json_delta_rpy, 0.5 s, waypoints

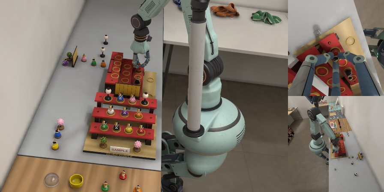R 325 -61 835, -7 -2 -100, -86 50 5, 14, tips 0 -15 146, 13 7 146, -13 7 146. Base. Camera -382 1190 1808, 36 -69 -63, -83 -54 11

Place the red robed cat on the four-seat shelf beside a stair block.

{"arm": {"position": {"x": 0.3, "y": 1.6, "z": -9.4}, "rotation": {"roll": 0.0, "pitch": 0.0, "yaw": 0.5}, "grip": 0.00, "thumb": {"thumb_x": 0.0, "thumb_y": 10.8, "thumb_z": -5.1}, "index": {"index_x": -12.0, "index_y": -9.0, "index_z": -7.0}, "middle": {"middle_x": 13.0, "middle_y": -9.0, "middle_z": -8.0}}, "base": {"forward": -0.1, "left": -0.1, "turn_left": 0.0}}
